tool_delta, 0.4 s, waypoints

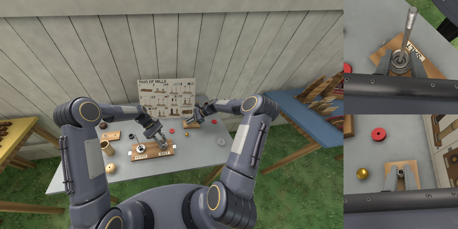R 117 653 533, -71 70 -2, -2 0 100, 12. L -55 624 352, 57 71 -42, -59 0 -81, 33. Base. Camera 696, 0 73 68, 100 0 0

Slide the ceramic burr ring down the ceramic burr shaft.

R500500500500500500489 L496500505500500500467 B500500500
